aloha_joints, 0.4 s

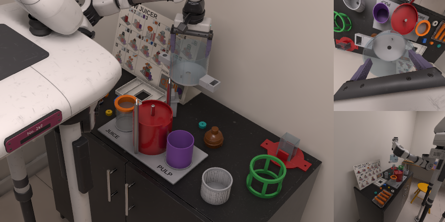R joints -49 110 68 102 66 106 91, 685 -48 373, 1 0 -100, -50 87 0, 102. Torso joints 670. Base. Camera -380 -844 1267, 58 48 -66, 67 -74 5
[-0.859, 1.918, 1.194, 1.774, 1.145, 1.842, 1.580, 0.93, 0.670, 0.000, 0.000, 0.000]

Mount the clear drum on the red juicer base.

[-1.083, 1.893, 1.022, 2.044, 1.014, 1.870, 1.481, 0.98, 0.670, 0.000, 0.000, 0.000]
